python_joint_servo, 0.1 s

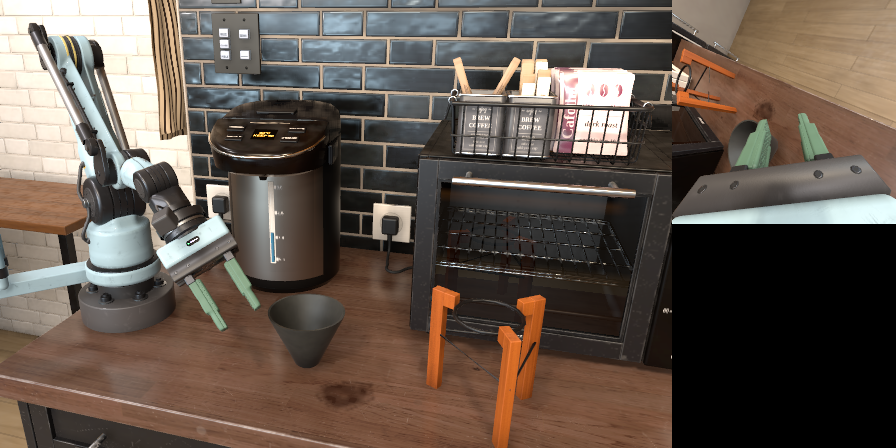R joints -12 -29 128 11 47 -160, 306 98 120, 63 28 -72, -5 -91 -41, 40. Camera 949 -108 484, -82 46 -34, 48 87 0
arm.servo_j([-0.213, -0.512, 2.237, 0.196, 0.822, -2.800])
arm.gripper.move(0.040)

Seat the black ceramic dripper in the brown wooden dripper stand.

arm.servo_j([-0.263, -0.586, 2.158, 0.232, 0.867, -2.837])
